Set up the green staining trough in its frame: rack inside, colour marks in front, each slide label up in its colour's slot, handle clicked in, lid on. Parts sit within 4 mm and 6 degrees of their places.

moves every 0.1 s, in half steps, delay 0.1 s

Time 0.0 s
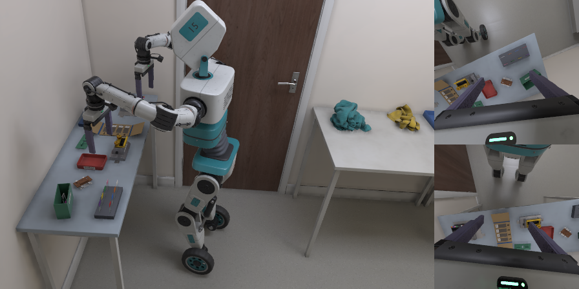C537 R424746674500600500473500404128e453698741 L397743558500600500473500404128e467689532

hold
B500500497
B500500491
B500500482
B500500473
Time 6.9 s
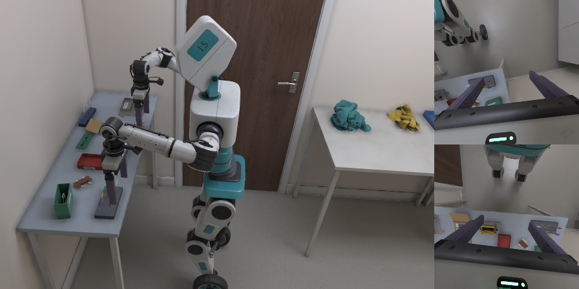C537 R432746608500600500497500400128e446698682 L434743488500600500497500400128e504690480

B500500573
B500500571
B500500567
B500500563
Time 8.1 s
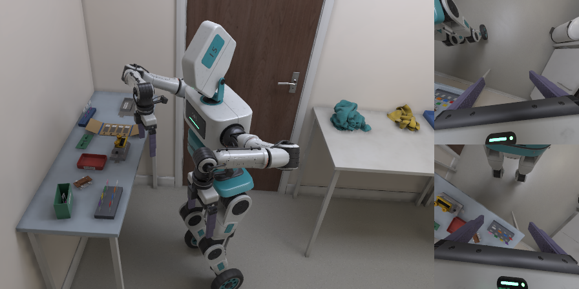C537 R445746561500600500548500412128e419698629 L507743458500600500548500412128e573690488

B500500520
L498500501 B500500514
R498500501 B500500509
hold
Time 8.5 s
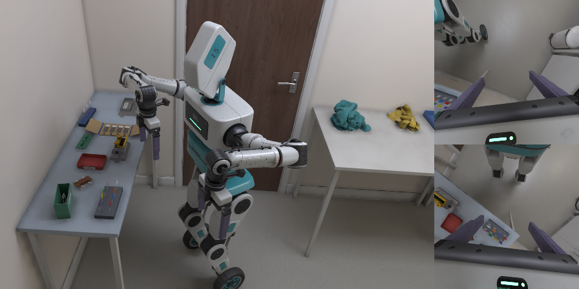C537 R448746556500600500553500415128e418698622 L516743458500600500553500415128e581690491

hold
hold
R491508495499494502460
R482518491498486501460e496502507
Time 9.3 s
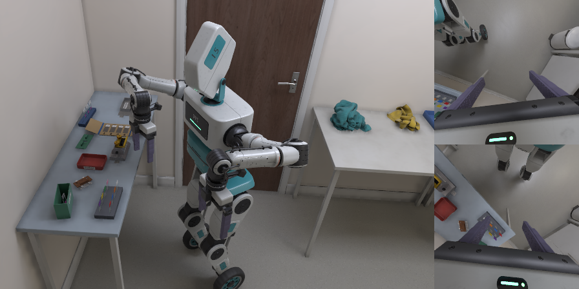C537 R440753552498600496570498428088e416700624 L516743458500600500553500415128e581690492

R456542479493466504460
R456540481493466504460
R456540479493464504460
R456542479493464504460
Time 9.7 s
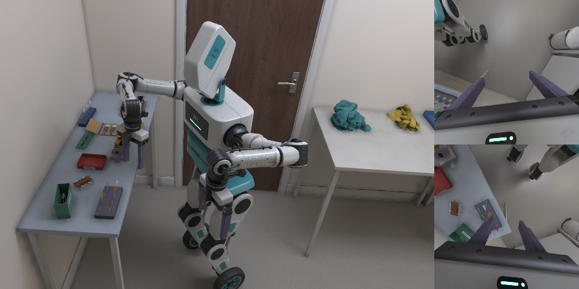C537 R430763548498599490586497449059e413707626 L516743458500600500553500415128e581689492

R458542480493466504470
R458542480493466504500
R460544480492464506500
R459546482492464506500
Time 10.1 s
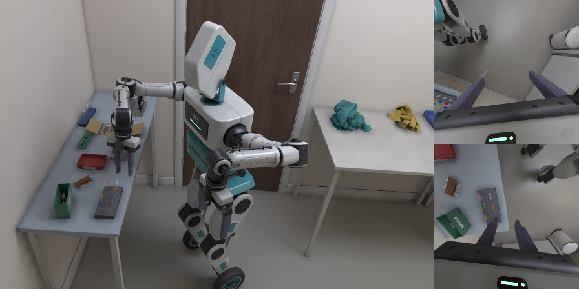C537 R421772543498599484597497475036e410714627 L516743458500600500553500415128e581689492

R461546483493466504500
R461550483495470505500
R462562481497482503500
R463568483
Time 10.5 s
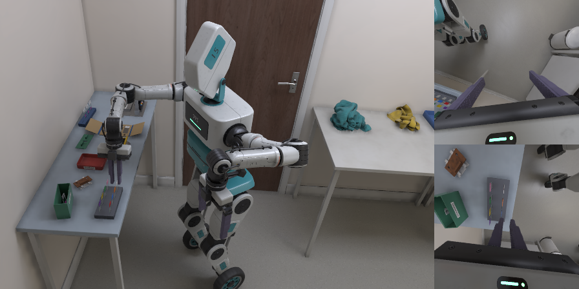C537 R412784539500598480600500499019e409722628 L516743458500600500553500415128e581689492

R474556488
R489538495
R498518499
hold
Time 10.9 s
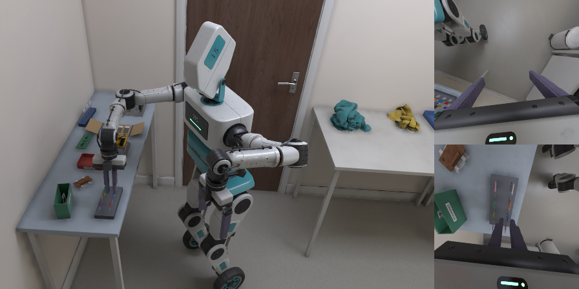C537 R408795537500598480600500500019e410729626 L516743458500600500553500415128e581689492

R500500500
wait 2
R498510499
R498522501
R498524501
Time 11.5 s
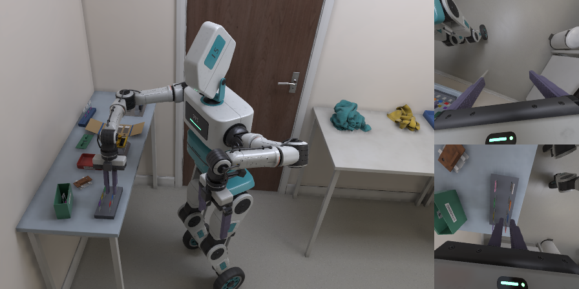C537 R407796537500598479600500499019e410730626 L516743458500600500553500415128e581689492

R500520500
R502512501
hold
R498500499
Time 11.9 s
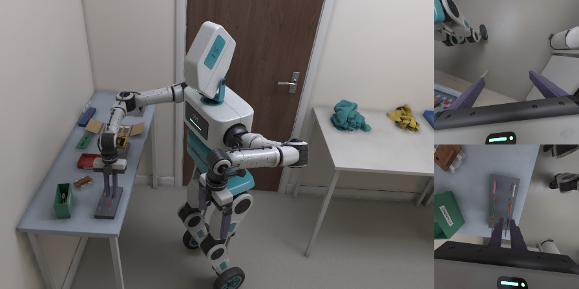C537 R407800537500598479600500499019e410732626 L516743458500600500553500415128e581689492

R498500499500502500481
hold
hold
hold
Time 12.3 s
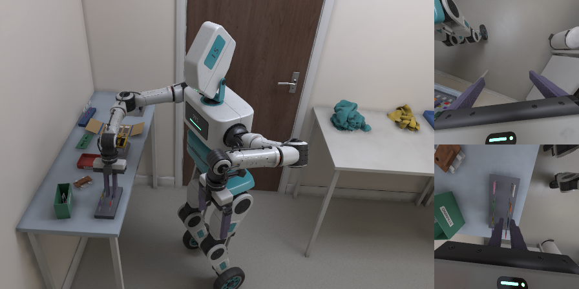C537 R407800537500598479600500499013e410732626 L516743458500600500553500415128e581689492

hold
hold
R500482500
R500462500
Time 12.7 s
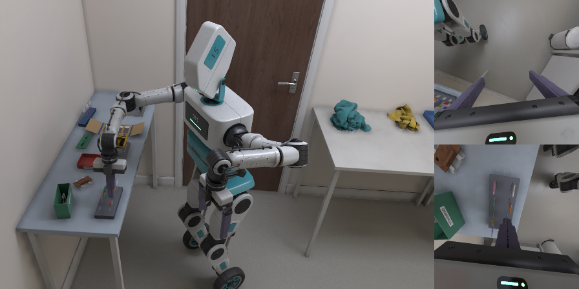C537 R407800537500598480600500499000e410732626 L516743458500600500553500415128e581689492

R500440500500506500500
R500424500500514500500e499458502 Le502500501
R499418502500516500500e501452504
R499420510500516500500
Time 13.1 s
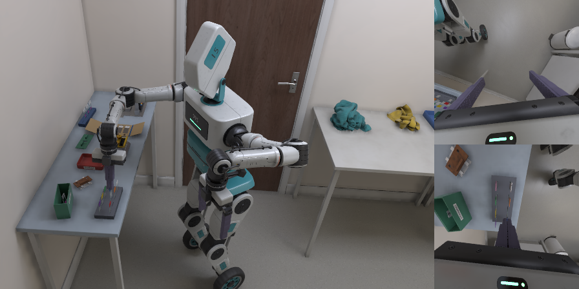C537 R407785537498598479600500492000e409726626 L516743458500600500553500415128e581689492

R499436533500516500500
R498452558501516498500
R495468584501520498500
R495480598500522500500
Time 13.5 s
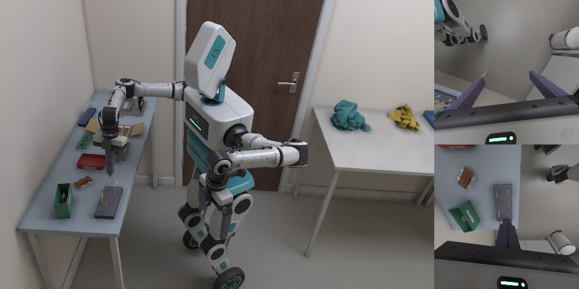C537 R407772547496598479598500479000e408718633 L516743458500600500553500415128e581689492

R496488607500520500500e490492599
R498496610502520499500
R496500609502522499500
R496502607501522498500
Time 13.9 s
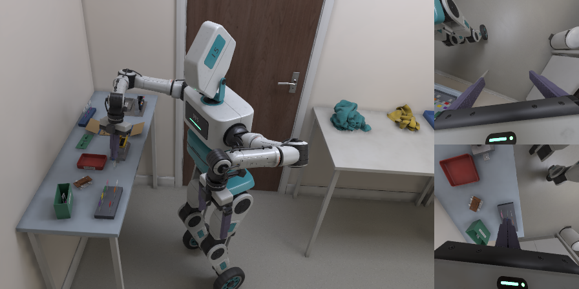C537 R406770571492598480593500463000e406717655 L516743458500600500553500415128e581689492

R496502609501522498500
R496502609502522499500
R496502609502522499500
R496502609502522499500
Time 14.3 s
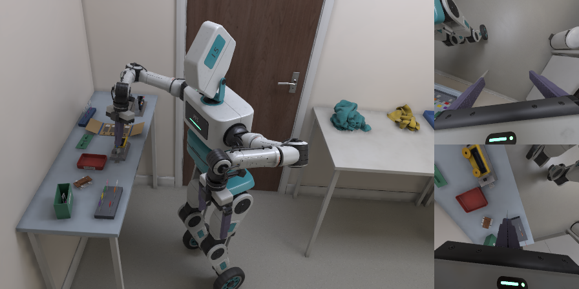C537 R405770595489598481585500448000e410719678 L516743458500600500553500415128e582689492

R496500607502522499500
R496500607502520499500
R496502609501520498500
R496502609501522498500
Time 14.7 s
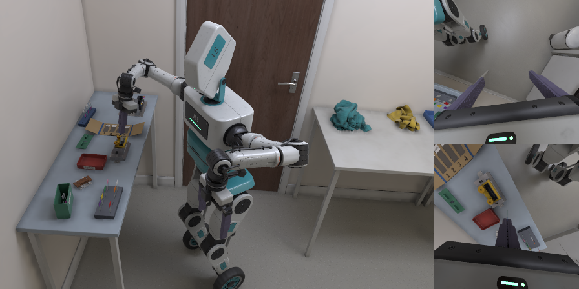C537 R404770619486598484575500434000e421722699 L516743458500600500553500415128e582689492

R496500607502522501500
R496500607502522501500
R498500610502522499500e585516558
R496500609502522499500e584522547 Le500502500
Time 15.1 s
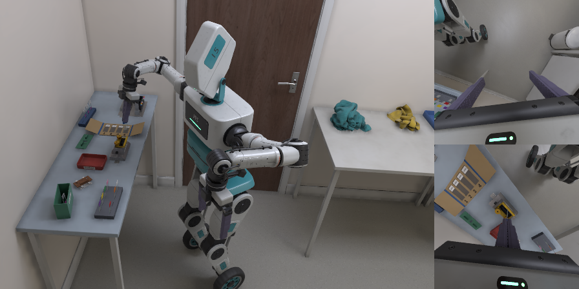C537 R403770643484598486563500422000e440725717 L516743458500600500553500415128e581689492

R494500607500522500500e585524539
R496500607500522500500
R498500610502522501500
R496500609502522499500
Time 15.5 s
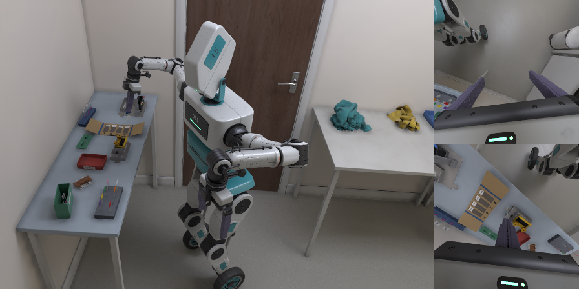C537 R402770667482598489549499413000e459730726 L516743458500600500553500415128e581690492

R496502607502522499500e559516511
R496502607502522501500e556516508
R496500609502522501500e556494508
R496498609502522501500e547484503
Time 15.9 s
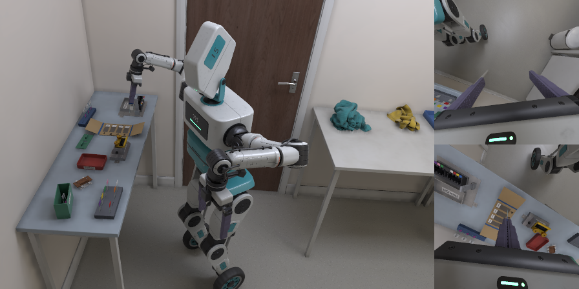C537 R401770692481598492534499406000e474733729 L516743458500600500553500415128e581690492

R496498607502522501500e533492501
R496502607502522501500e525496501
R496502609502522501500e515498500
R496498607502522501500e513496499
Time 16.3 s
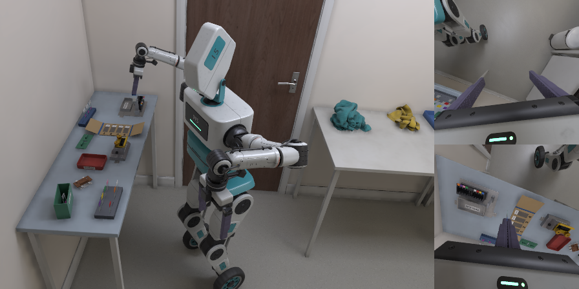C537 R400770716480598496517499401000e483731730 L516743458500600500553500415128e581690492

R496502601502520501500e506496500
R497506591502518501500e500498500
R497520568502514501500
R496536545502510501500
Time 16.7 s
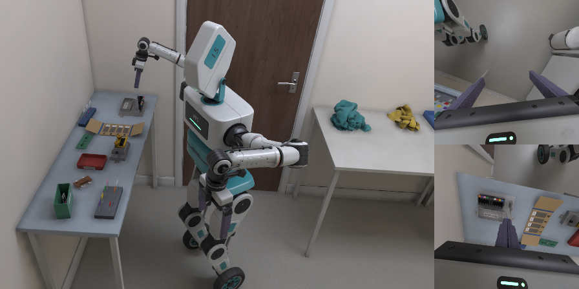C537 R400771737480598499503499400000e484731730 L516743458500600500553500415128e582690491

R498540522
R500532508
R499518502
hold
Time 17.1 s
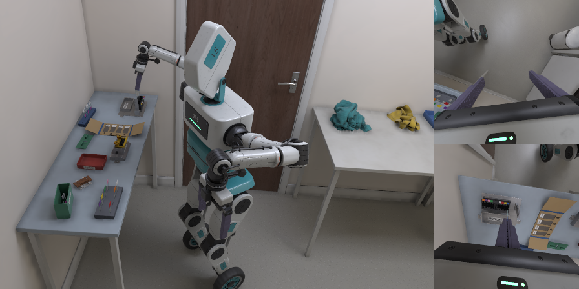C537 R400779742480598500499500400000e485732730 L516743458500600500553500415128e582689491

hold
R501500498
R501502498
R500510500
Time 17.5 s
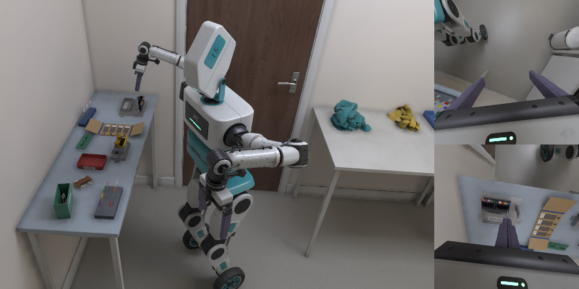C537 R400779742479598500500500400000e485732730 L516743458500600500553500415128e582689491

R500522500
R498532499
R498538499
R499530502
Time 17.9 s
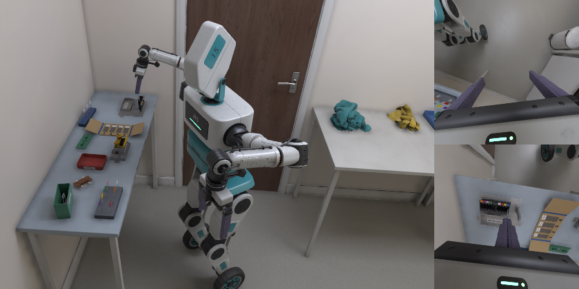C537 R399785742480598500500500400000e486733730 L516743458500600500553500415128e582689491

R501520502
R500510500
hold
R500500500
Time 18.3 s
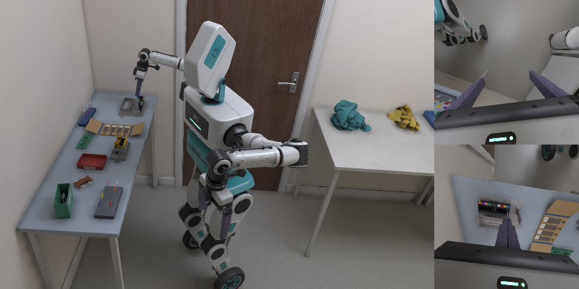C537 R399788742479598500500500400000e486734729 L516743458500600500553500415128e582689491

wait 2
R502504501
R502512499
R500518500
R500522500e502514499
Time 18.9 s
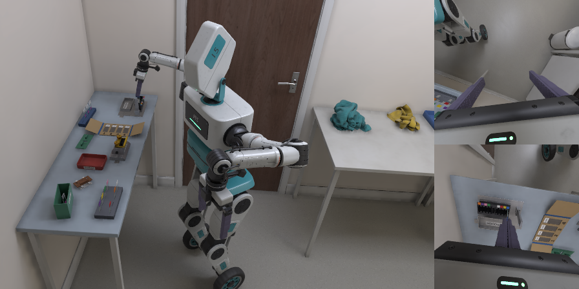C537 R400790742480598500500500400000e487734729 L516743458500600500553500415128e582689491

R500532500
R500540500
R500534500
R500522500499502502510
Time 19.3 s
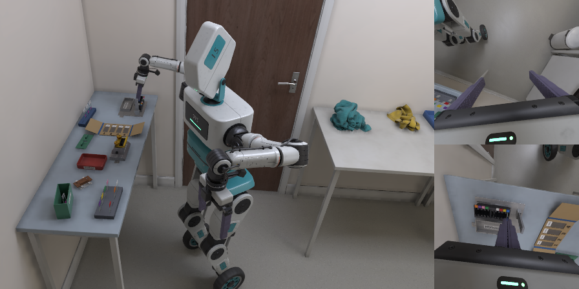C537 R400798742480598500500500400000e487736729 L516743458500600500553500415128e581690492

R500510500499502502509
hold
hold
R500500500
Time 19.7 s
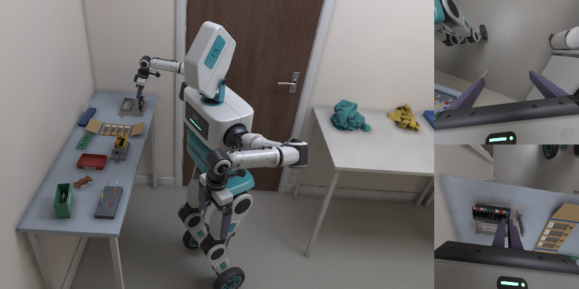C537 R400800742479598500499500400008e488737729 L516743458500600500553500415128e581690492

hold
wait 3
R500480500500498500500
R501456498502496501511
R500434492500490500500
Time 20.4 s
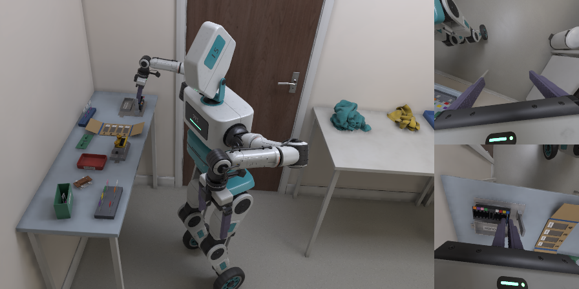C537 R400798742479598500499500400008e488737729 L516743458500600500553500415128e581690492

R501422482501484498500e491486502
R502438465501484498500
R501464446500484500500
R502484421500482500500
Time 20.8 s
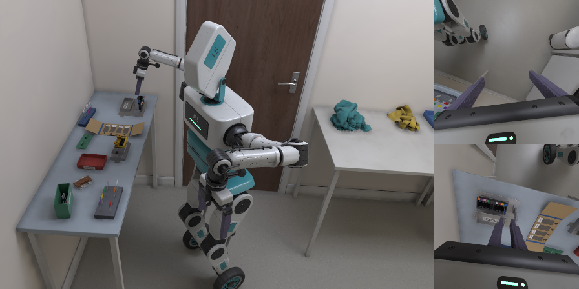C537 R400783738479598499509501400019e487734729 L516743458500600500553500415128e582689491

R501496401500480500500
R502500390498478499500e492508500
R503502388498476499500
R501500388498476499500
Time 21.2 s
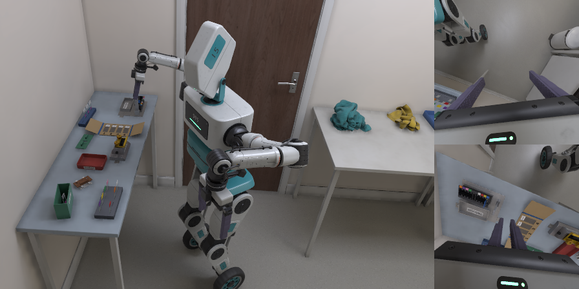C537 R401781717479598496524501403019e487734729 L516743458500600500553500415128e581690492

R503500388498476499500
R503500387498476499500e461498499
R503500388498478499500e451498498
R503500388498478499500e441494496
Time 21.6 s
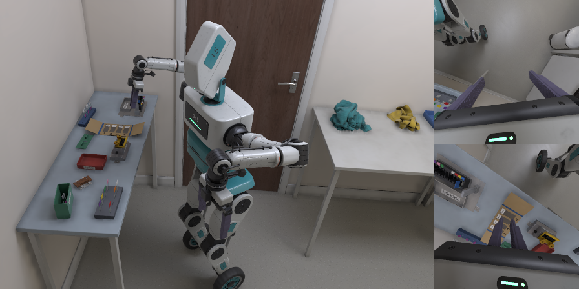C537 R401781692481598492542501409019e480733730 L516743458500600500553500415128e582689491

R503500388498476499500e430492490
R503500388498476499500e425488487
R505500389498478499500
R503500388498478499500
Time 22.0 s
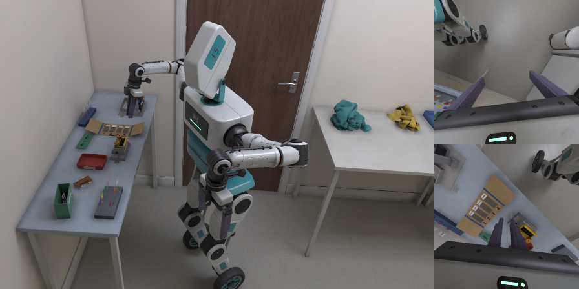C537 R402781667483598489557501418019e465731728 L516743458500600500553500415128e581690492

R503500388500476500500
R503500388500476500500
R503500388498476499500
R503498388498478499500
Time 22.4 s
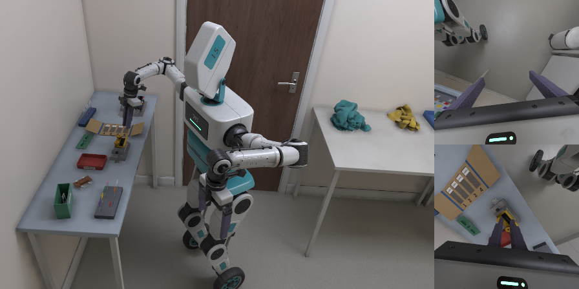C537 R403781642485598487571501429019e443727719 L516743458500600500553500415128e581690492

R505500389498478499500e417484428
R505500389498476501500e422480417
R503498388498476501500
R503500388498478499500
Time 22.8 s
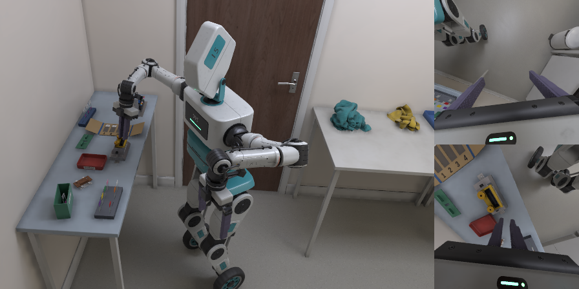C537 R404781617488598484582500443019e423723702 L516743458500600500553500415128e581689492

R503500388498478499500
R505500389499476502500
R505498389499476502500
R505498389498476499500e472488401
